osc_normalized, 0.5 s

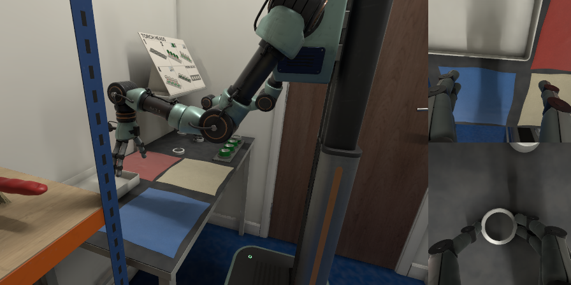R 547 -386 771, 28 -8 -96, -15 -99 4, 54, tips 0 -37 145, 12 32 147, -12 34 146. L 544 237 875, 0 0 -100, 0 -100 0, 126, tips 0 75 145, 12 -74 147, -12 -74 147. Base. Camera 58 830 1216, 29 -89 -34, -95 -32 3

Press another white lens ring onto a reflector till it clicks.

[-0.317, 0.047, -0.003, 0.000, 0.000, 0.000, 0.38, 0.000, 0.000, 0.000, 0.000, 0.000, 0.000, 0.000, 0.000, 0.000, 0.000, 0.000, 0.000, 0.000, 0.000, 0.000, -1.00, 0.000, 0.000, 0.000, 0.000, 0.000, 0.000, 0.000, 0.000, 0.000, 0.000, 0.000, 0.000]
